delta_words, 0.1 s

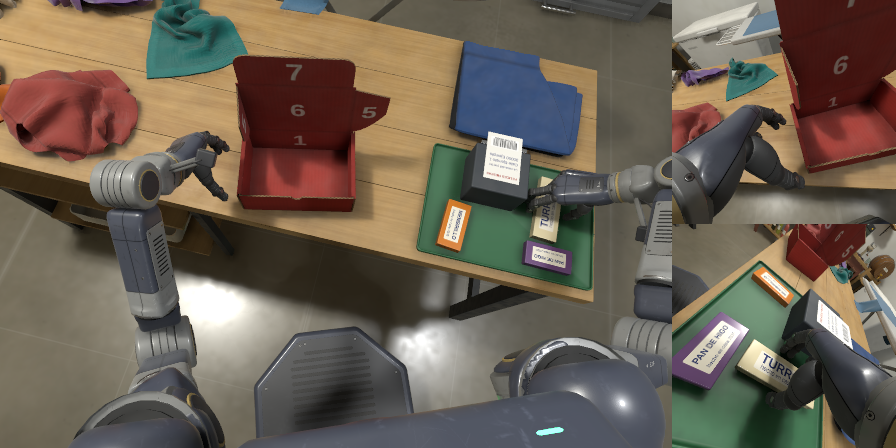R 509 804 314, 0 100 0, -96 0 29, 68, tips 15 5 124, 24 88 125, 6 88 125, -10 40 66, -21 39 60. L -187 705 345, 37 93 1, 14 -4 -99, 88, tips 15 5 124, 24 -98 126, 6 -98 125, -10 -41 66, -22 -39 60. Base. Camera 1610, 4 95 32, 100 -5 0

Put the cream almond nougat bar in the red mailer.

R down 5 tipaway 0 close 1t500500500i500500500m500500500r500500500l500500500 L right 0 tipaway 0 close 1t500500500i500500500m500500500r500500500l500500500 B500500500
